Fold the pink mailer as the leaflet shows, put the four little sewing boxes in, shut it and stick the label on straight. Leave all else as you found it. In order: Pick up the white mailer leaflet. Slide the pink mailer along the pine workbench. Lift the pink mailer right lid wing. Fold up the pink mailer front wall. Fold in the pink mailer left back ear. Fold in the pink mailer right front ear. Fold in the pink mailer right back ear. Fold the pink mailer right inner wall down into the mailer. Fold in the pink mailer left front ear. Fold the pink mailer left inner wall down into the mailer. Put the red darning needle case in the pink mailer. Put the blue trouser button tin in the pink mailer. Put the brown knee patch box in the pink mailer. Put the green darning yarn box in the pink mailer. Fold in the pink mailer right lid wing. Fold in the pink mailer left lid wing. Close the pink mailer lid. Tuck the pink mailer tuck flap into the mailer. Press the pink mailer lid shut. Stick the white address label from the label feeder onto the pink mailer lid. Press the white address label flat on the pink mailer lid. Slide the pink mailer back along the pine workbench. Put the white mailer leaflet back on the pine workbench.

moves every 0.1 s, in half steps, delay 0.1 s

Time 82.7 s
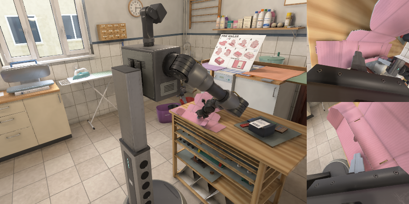C523 R585679572477576561593499536000e611607471 L568670629542579455544439434000e482596649

L517544567478500483500
R502524499 L541544553487500489500e598488476
L557540541e625478463
L565534527e638482443
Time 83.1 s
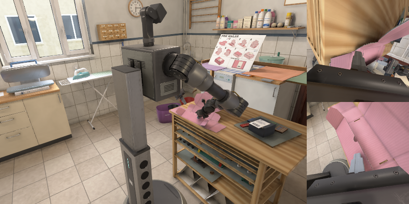C523 R585679572477576561593499536000e611607471 L575679640548570447538429441000e499594643

L568526497e612498433
L555524467e557510454
L512518453e466520509
L469508460503498501500e398528547
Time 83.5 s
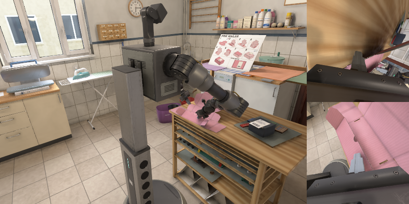C523 R585679572477575561593499536000e611608471 L582682634548570448539429441000e510596636

L454492462505498497500e362536550
L458482453509496492500e355546531
L472478442513492487500
L492472432514490485500
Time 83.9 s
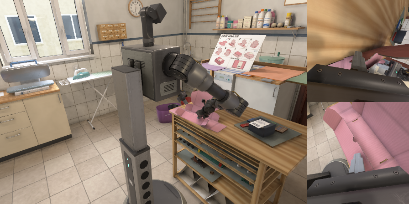C523 R585679572478576561593499536000e611607471 L574677626555571455537432437000e483603644

L518474424514492485500
L536484427514492485500
L549502438512492486500
L561520454510494489500
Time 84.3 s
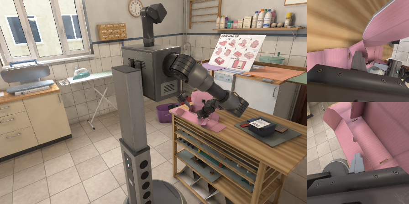C523 R585679572477576561593499536000e611607471 L579675613563569464534434433000e476610640

L557528471506496494500
L534520487
hold
hold
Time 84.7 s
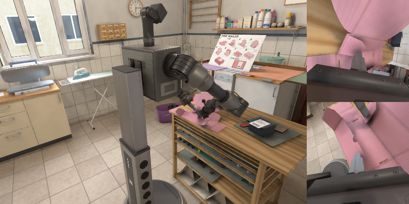C523 R585679572477576561593499536000e611607471 L587678609566568468533435431000e481613635

hold
hold
hold
L505504504
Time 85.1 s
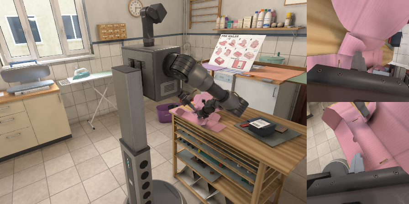C523 R585679572477576561593499536000e611607471 L587678609566568467533435432000e481613635

L505506504
L505506504
hold
hold
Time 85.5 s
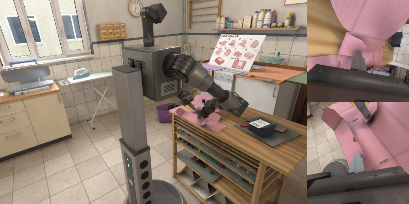C523 R585679572477576561593499536000e611608471 L587678609566568467533435432000e482613635

hold
hold
hold
hold
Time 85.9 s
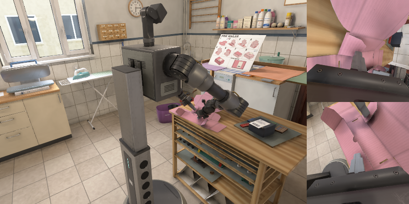C523 R585680572477576561593499536000e611608471 L587678609566568467533435432000e482613635

hold
hold
hold
hold
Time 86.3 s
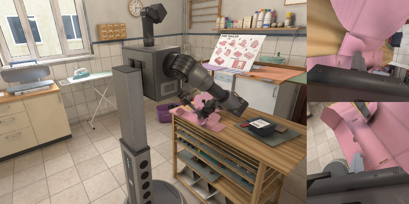C523 R585680572477576561593499536000e611608471 L587678609566568467533435432000e482613635

hold
hold
hold
hold
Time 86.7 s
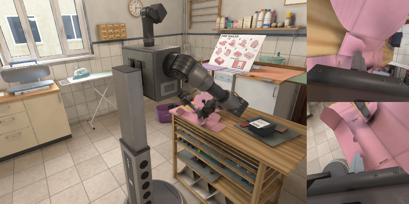C523 R585680572478576561593499536000e611608471 L587678609566568467533435432000e482613635

hold
L466486521495502503500
L434468537493504509514
L430454535503502517513e458454551
